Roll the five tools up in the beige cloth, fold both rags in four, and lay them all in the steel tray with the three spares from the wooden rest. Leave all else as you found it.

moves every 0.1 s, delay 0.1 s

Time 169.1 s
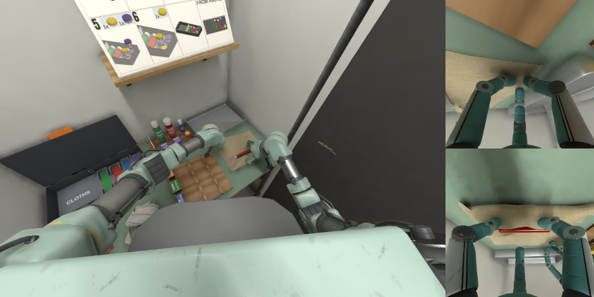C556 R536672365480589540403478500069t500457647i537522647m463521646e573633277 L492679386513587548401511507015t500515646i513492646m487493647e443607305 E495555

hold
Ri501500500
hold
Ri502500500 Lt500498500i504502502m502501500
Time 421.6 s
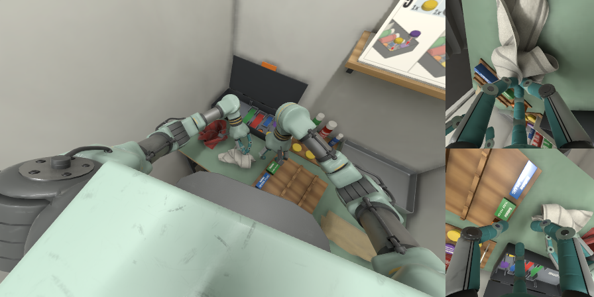C560 R557647328500600500421500562044t500470647i526515646m474515646e598605274 L534668345532582452457558569000t500507649i508494648m495496648e463608326 E522560

Lt500482491i483511488m516509488
Lt500475485i474516478m524514479
Lt500474484i472518476m526516477
hold
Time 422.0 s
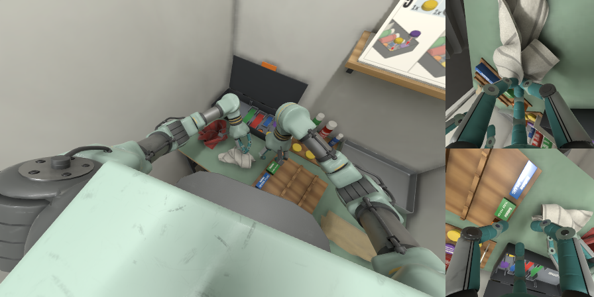C560 R557647328500600500421500562044t500470647i526515646m474515646e598605274 L533667345532582452457558569000t500506648i507493648m497496647e462608326 E522560

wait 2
Le506503497
Le510508492
Le513511489
Le515511487
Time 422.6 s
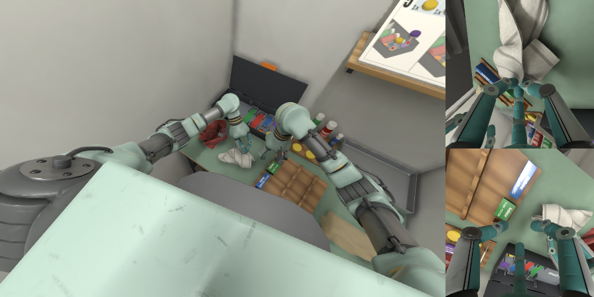C560 R557647328500600500421500562044t500470647i526515646m474515646e599605274 L534667345533582452457558569000t500505647i507493648m497496647e463609325 E522560

Le517510487
Le518509487
hold
hold
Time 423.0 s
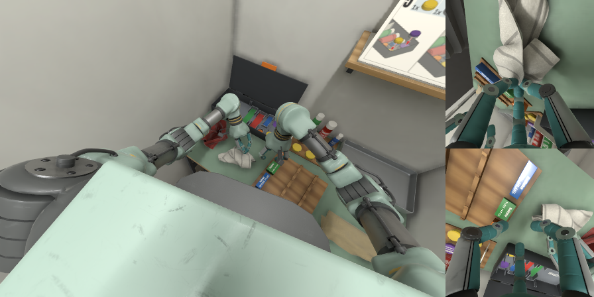C560 R557647328500600500421500562044t500470647i526515646m474515646e599605274 L534667345533581452457558569000t500505647i507493648m497496647e468614320 E522560

hold
hold
R499498498503497500500t500498500i502501500m498501500 L497489500503497498500
R497497497506494501500t500495500i505503500m496502500 L496479502505494497500
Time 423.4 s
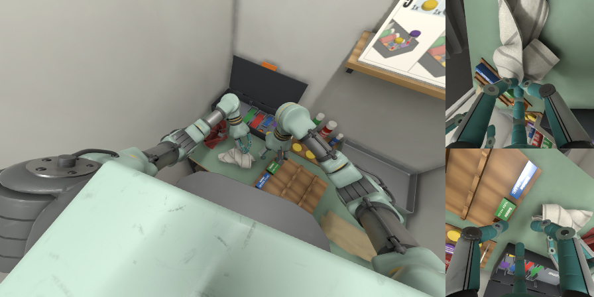C560 R557647328500600500421500561044t500470647i526515646m474515646e598605274 L533667345532582452457558569000t500505647i507493648m497496647e468614319 E522560

R497497496508492501500 L494472503507491496500e477508494
R496497495509492502500 L494469503507490495500
R496497496509492502500 L493469502507490495500
R496498496509492502500 L494469503508490495500
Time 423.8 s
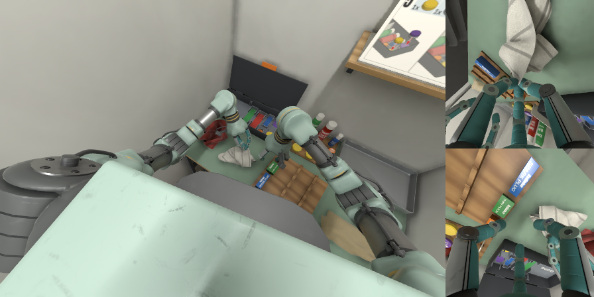C560 R556646327498599510416493553054t500465647i531518646m470517646e599609269 L532657347542583463452554569000t500505647i507493648m497496647e459617317 E522560

R497497497509491501500 L494469502508490495500
R497498496509491501500 L494469503508490495500
R496498496509491501500 L494470502507491495500
R496498496509491502500e495515483 L495470503507491495500e487502495
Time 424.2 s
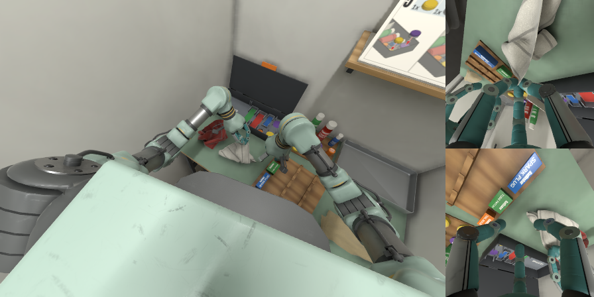C560 R555646327495598519411487543054t500465647i531518646m470518646e598614264 L530648349550584476447551568000t500505647i507493648m497496647e452618316 E522560

R496497496509491502500e495514483 L495469502507490495500e489503494
R497497496509492502500e496513483 L495469502508490494500
R497497496509492501500e498511483 L495468501508490494500
R497498496509492501500e499510483 L495469501508490494500
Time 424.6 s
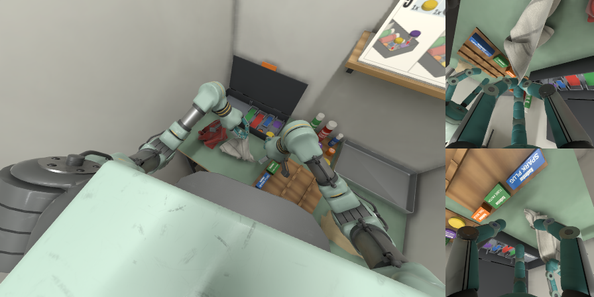C560 R553645326491596527408481534054t500465647i531518646m470518646e597617259 L529639350556582488443549566000t500505647i507493648m497496647e449619314 E522560

R497498496509491501500e499510483 L495469501508489495500
R497498496509491502500 L495469501508489495500
R496498496509491502500 L496468501508489495500
R497498496509492502500 L496468501508490495500
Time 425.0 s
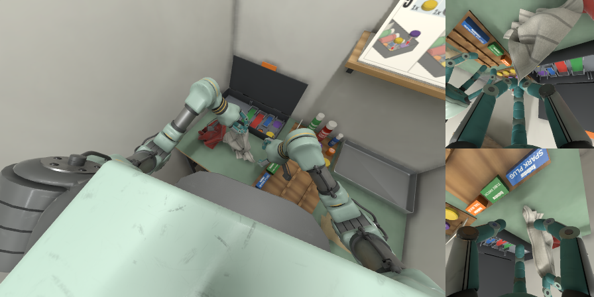C560 R552645326486592536405477523054t500465647i531518646m470518646e597621254 L528629351561579502438546564000t500505647i507493648m497496647e445620313 E522560

R496498496509492502500 L495469501509490495500
R497498496509492502500 L495469500509490495500e498501497
R497497497509491501500 L495469500508489494500e501502497
R497497496509491501500 L496468501508489494500e503501498
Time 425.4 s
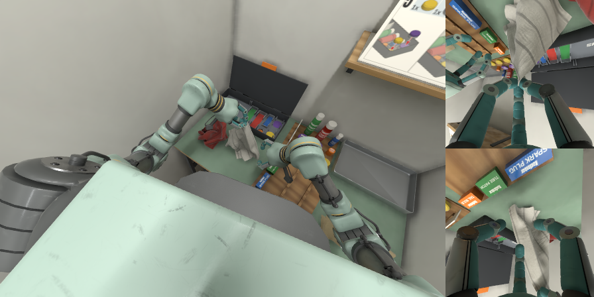C560 R551645325480588544404473510054t500465647i531518646m470518646e598623246 L526618352565574519433544560000t500505647i507493648m497496647e443620312 E522560

R497498496509491501500 L496469501508489494500e503501500
R497498496509492502500 L496470501508490495500e503500502
L497478500506493496500
R499499498504497501500
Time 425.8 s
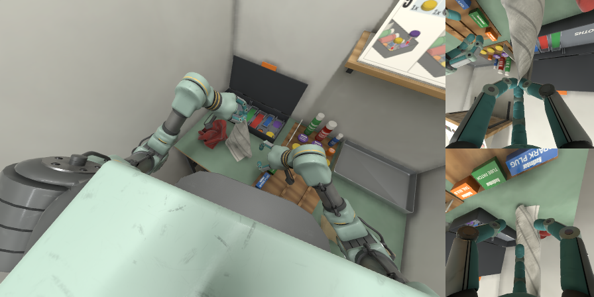C560 R544646324474583549404472498054t500465647i531518646m470518646e594626243 L518611353566568532429543555000t500505647i507493648m497496647e437622311 E522560

R499498499
hold
hold
hold
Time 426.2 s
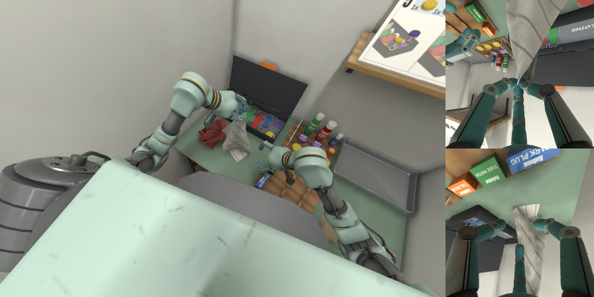C560 R543646324473582551404471495054t500465647i531518646m470518646e594626241 L518609353566566535428543554000t500505647i507493648m497496647e437622311 E522560

hold
R500499499
hold
hold
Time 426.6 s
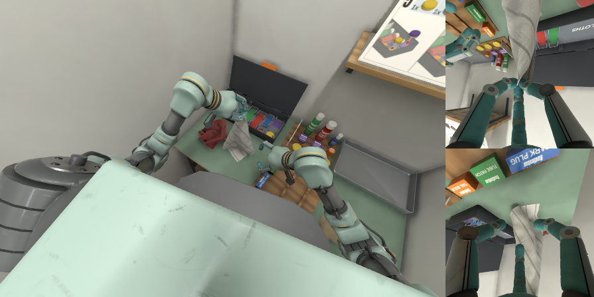C560 R543646324473582551404471495054t500465647i531518646m470518646e594626241 L518609353566566535428543554000t500505647i507493648m497496647e437622311 E522560

hold
hold
hold
hold
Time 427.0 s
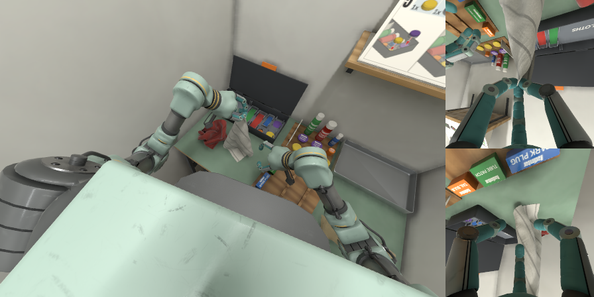C560 R543646324473582551404471495054t500465647i531518646m470518646e594626241 L518609353566566535428543554000t500505647i507493648m497496647e437622311 E522560

hold
hold
hold
hold
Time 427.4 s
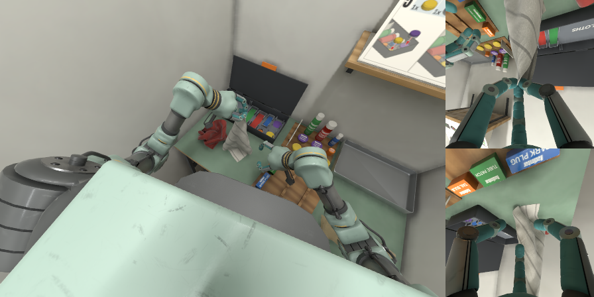C560 R543646324473582551404471495054t500465647i531518646m470518646e594626241 L518609353566566535428543554000t500505647i507493648m497496647e437622311 E522560

hold
hold
hold
hold
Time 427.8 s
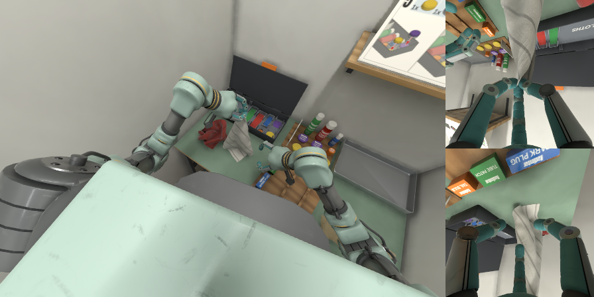C560 R543646324473582551404471495054t500465647i531518646m470518646e594626241 L518609353566566535428543554000t500505647i507493648m497496647e437622311 E522560

hold
hold
hold
hold
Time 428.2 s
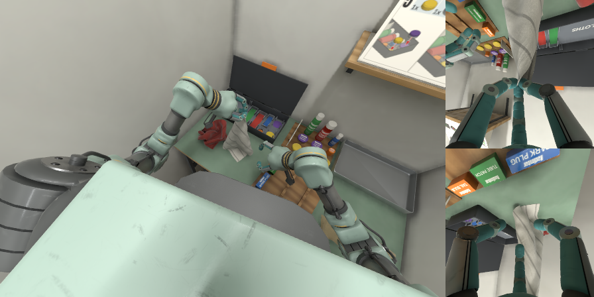C560 R543646324473582551404471495054t500465647i531518646m470518646e594626241 L518609353566566535428543554000t500505647i507493648m497496647e437622311 E522560

hold
R500499496501502500500 L502492498497495498500
R500500493503505501500 L505486498493490496500
R500500490504507502500 L508481497490486494500
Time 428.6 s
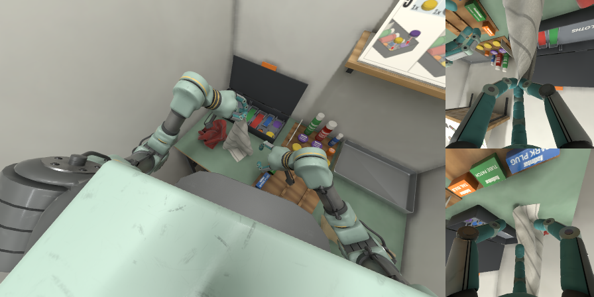C560 R543646324474581552404471497054t500465647i531518646m470518646e594627240 L518608353566566536427546550000t500505647i507493648m497496647e438621312 E522560

R501501489505508502500 L509479496489484494500
R501500489505508502500 L509478496488484493500
R501500489505507502500 L508478497488484493500e515487517
R501500489505507502500 L508479497488484493500
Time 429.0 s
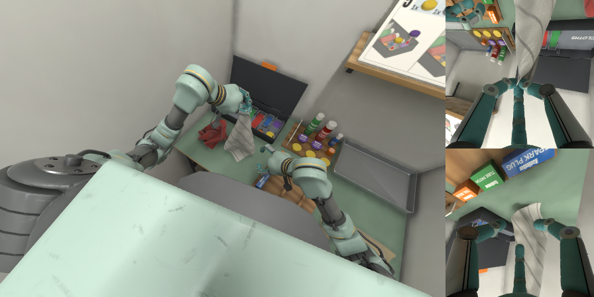C560 R544646321476578558405469503054t500465647i531518646m470518646e592629234 L521602353564566538423556532000t500505647i507493648m497496647e441618316 E522560

R500500490505508501500 L508479497488484493500
R500501490505508501500 L508479497488484493500
R500500490505508502500 L508479497488484493500
R501501489505508502500 L506485497488484493500
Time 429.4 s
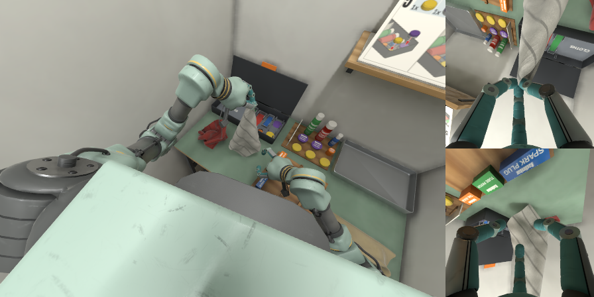C560 R544647318480575564406467509054t500465647i531518646m470518646e590632227 L524596352563567541424565510000t500505647i506493648m497496647e445613322 E522560

R501500490505507502500 L505491498488484493500e510492508
R500500492 L504496498488483493500
R500499496502503500500 L504498498488483492500
L503498498488483492500
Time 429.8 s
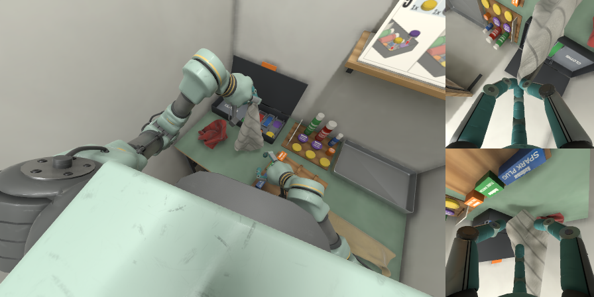C560 R545647316483571568408465514054t500465647i531518646m470518646e587633220 L525593352560567543430570487000t500505647i506493648m497496647e447609326 E522560

L503498499488483492500
R499499499 L503498499487483493500
L503498499487483493500e507495504
L503499498487483493500
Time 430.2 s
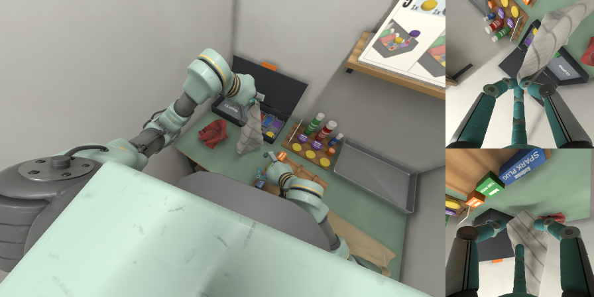C560 R545647316484571569408465515054t500465647i531518646m470518646e586634220 L527593352557568545441573464000t500505647i506493648m497496647e449607328 E522560

L503498498488483493500
L503498498488483493500
L503498498488483493500
L503498498488483492500
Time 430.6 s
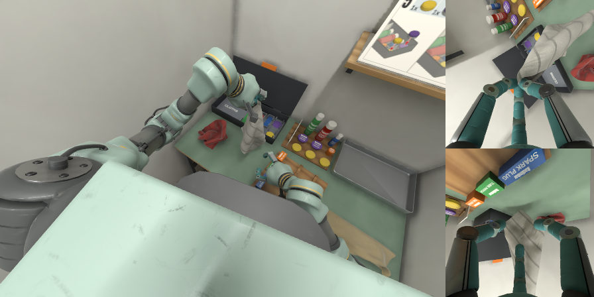C560 R544647316484571569408465515054t500465647i531518646m470518646e586634220 L528593352554571546458570442000t500505647i506493648m497496647e451604330 E522560

L503498498488483492500e506494505
L503499499487483492500
L503499498487483493500
L503498498487483493500
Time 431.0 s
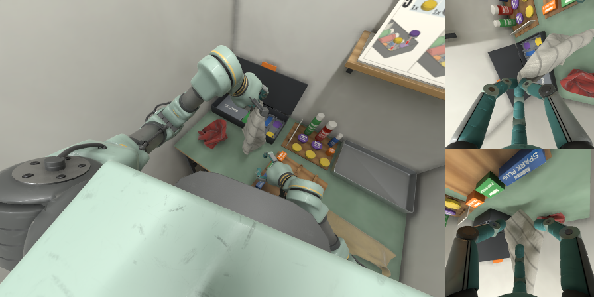C560 R545647316484571569408465515054t500465647i531518646m470518646e586634220 L529593352551573546477563426000t500505647i506493648m497496647e452601332 E522560

L503498498488483493500e497483511
L503498499488483492500
L502498499488483492500
L502498499488483492500
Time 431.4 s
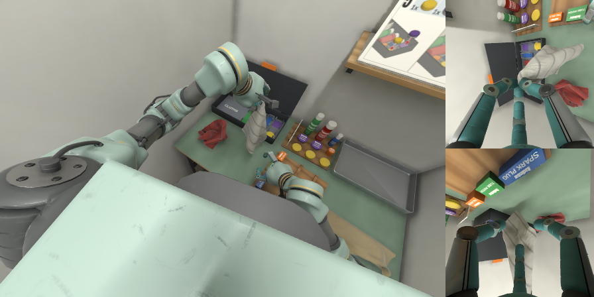C560 R544647316484571569408465515054t500465647i531518646m470518646e586634220 L530593352549575545497553415000t500505647i506493648m497496647e451596335 E522560

L503498498488484493500
L502498498491489495500
hold
L500498499
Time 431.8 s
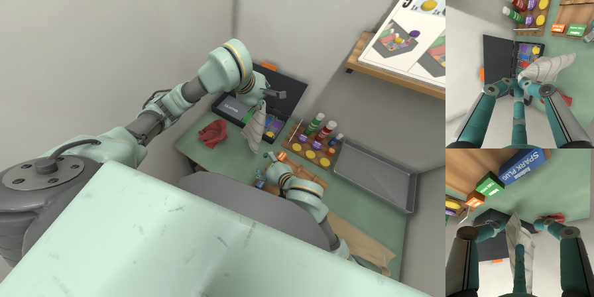C560 R545647316484571569408465515054t500465647i531518646m470518646e586634220 L531593352547577544512544411000t500505647i506493648m497496647e451594337 E522560

hold
hold
hold
hold
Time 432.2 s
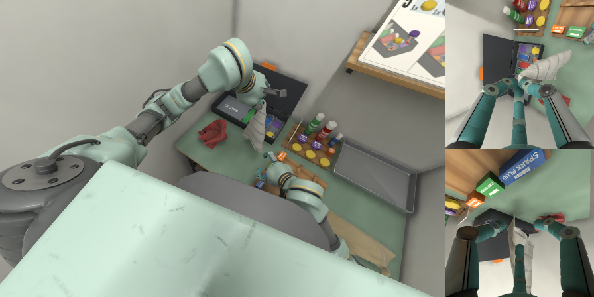C560 R544647316484571569408465515054t500465647i531518646m470518646e586634220 L531593352547577544513543411000t500505647i506493648m497496647e451593337 E522560

hold
hold
hold
hold
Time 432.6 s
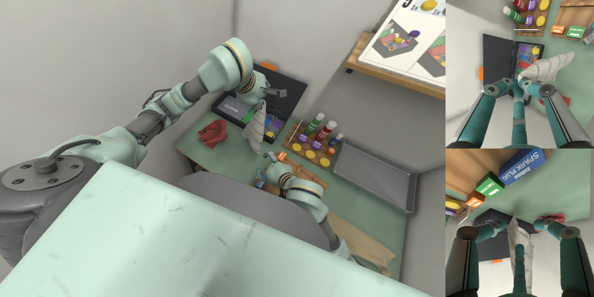C560 R544647316484571569408465515054t500465647i531518646m470518646e586634220 L531593352547577544513543411000t500505647i506493648m497496647e451593337 E522560

hold
hold
hold
hold
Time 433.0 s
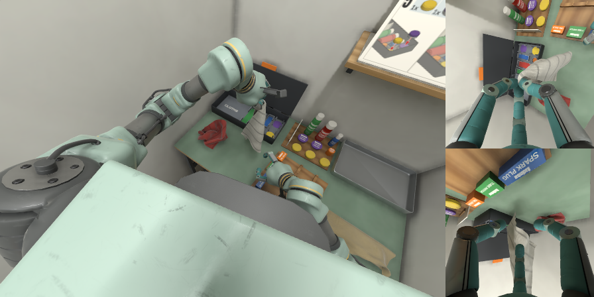C560 R545647316484571569408465515054t500465647i531518646m470518646e586634220 L531593352547577544513543411000t500505647i506493648m497496647e451593337 E522560

hold
hold
hold
hold
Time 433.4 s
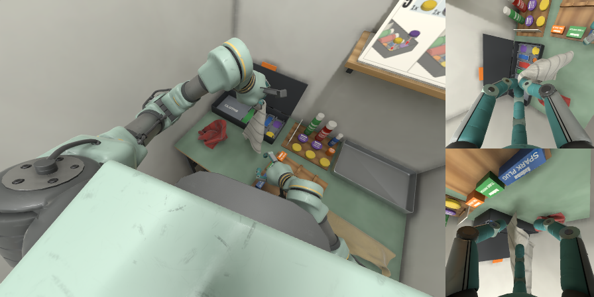C560 R544647316484571569408465515054t500465647i531518646m470518646e586634220 L531593352547577544513543411000t500505647i506493648m497496647e451593337 E522560

hold
hold
hold
hold
